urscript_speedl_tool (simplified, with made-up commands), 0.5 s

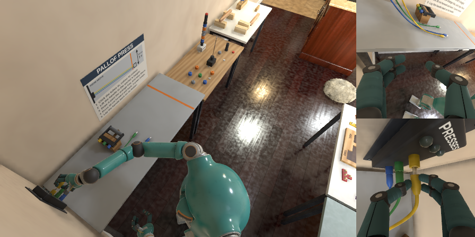R -564 1095 335, -83 56 -2, -53 -77 36, 13, tips 0 -15 144, 12 14 146, -12 16 146. L -156 1242 216, -39 52 76, 75 -30 59, 40, tips 0 29 145, 12 -28 146, -12 -28 146. Base. Camera 1405, 4 81 58, 100 -4 0

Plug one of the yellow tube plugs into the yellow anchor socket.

right: speedl(in_tool([0.022, -0.002, 0.011, 0.00, 0.00, 0.00]), a=5)
right: rq_move(255)
right: set_thumb([0.000, 0.019, -0.014])
right: set_index([0.000, -0.014, -0.010])
right: set_middle([0.000, -0.016, -0.010])
left: speedl(in_tool([0.000, 0.000, 0.000, 0.00, 0.00, 0.00]), a=5)
left: rq_move(175)
left: set_thumb([0.000, 0.000, 0.000])
left: set_index([0.000, 0.000, 0.000])
left: set_middle([0.000, 0.000, 0.000])
set_base([0.000, 0.000, 0.000])
